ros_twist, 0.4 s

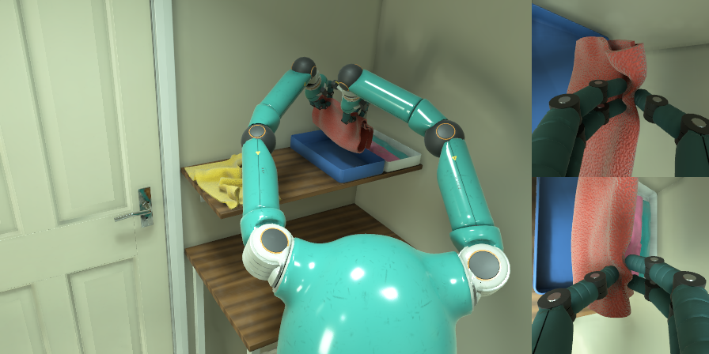R 595 21 542, 68 -18 -71, 49 -61 62, 6, tips 0 -10 145, 12 13 146, -12 13 146. L 717 114 543, 70 -33 -63, 41 -54 74, 5, tips 0 21 145, 12 -2 145, -12 -1 146. Base. Camera -891 171 1069, 89 7 -46, 10 -99 4

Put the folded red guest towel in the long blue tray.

right_twist: {linear: {x: 0.043, y: 0.034, z: -0.004}, angular: {x: 0.03, y: -0.04, z: -0.06}}
right_gripper: {position: 0.000}
right_thumb: {thumb_x: 0.000, thumb_y: 0.000, thumb_z: 0.000}
right_index: {index_x: 0.000, index_y: 0.000, index_z: 0.000}
right_middle: {middle_x: 0.000, middle_y: 0.000, middle_z: 0.000}
left_twist: {linear: {x: 0.054, y: 0.021, z: -0.002}, angular: {x: -0.01, y: -0.06, z: -0.06}}
left_gripper: {position: 0.000}
left_thumb: {thumb_x: 0.000, thumb_y: 0.000, thumb_z: 0.000}
left_index: {index_x: 0.000, index_y: 0.000, index_z: 0.000}
left_middle: {middle_x: 0.000, middle_y: 0.000, middle_z: 0.000}
cmd_vel: {linear: {x: 0.000, y: 0.000}, angular: {z: 0.000}}
